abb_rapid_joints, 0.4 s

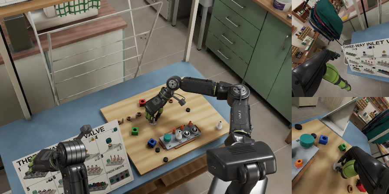R joints 101 80 -109 87 126 -59 -59, 460 -413 49, 2 4 -100, 58 81 4, 3, tips 15 33 123, 16 59 125, 6 44 72, -9 40 64, -21 39 57. L joints 117 29 -74 72 78 -97 41, 567 163 371, 0 0 -100, -100 0 0, 96, tips 15 12 123, 21 -106 124, 4 -106 125, -13 -107 122, -28 -104 102. Torso joints 390. Base. Camera 112 527 1287, 26 -63 -73, -91 -42 3
T_ROB_R: MoveAbsJ [101.4,79.6,-108.5,87.0,125.9,-59.0,-59.0], vmax, fine, tool0;
T_ROB_R: g_MoveTo 3.0;
T_ROB_R: Set_thumb [15.2,33.4,123.5];
T_ROB_R: Set_index [16.2,59.0,124.5];
T_ROB_R: Set_middle [6.4,43.8,72.4];
T_ROB_R: Set_ring [-9.4,40.1,64.1];
T_ROB_R: Set_little [-20.9,39.4,57.4];
T_ROB_L: MoveAbsJ [116.6,29.0,-74.3,72.1,78.1,-97.2,41.1], vmax, fine, tool0;
T_ROB_L: g_MoveTo 96.0;
T_ROB_L: Set_thumb [15.0,12.0,123.1];
T_ROB_L: Set_index [21.1,-105.6,124.2];
T_ROB_L: Set_middle [4.0,-106.2,125.3];
T_ROB_L: Set_ring [-12.6,-106.9,121.5];
T_ROB_L: Set_little [-28.1,-104.4,102.2];
Set_torso [389.8];
Set_base [0.0,0.0,0.0];

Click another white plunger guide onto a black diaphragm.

T_ROB_R: g_MoveTo 0.0;
T_ROB_R: Set_thumb [16.2,43.9,120.6];
T_ROB_R: Set_index [17.5,51.0,121.6];
T_ROB_R: Set_middle [6.5,43.8,68.6];
T_ROB_R: Set_ring [-9.9,40.0,59.8];
T_ROB_R: Set_little [-20.9,39.4,54.7];
Set_base [0.0,-0.1,0.0];
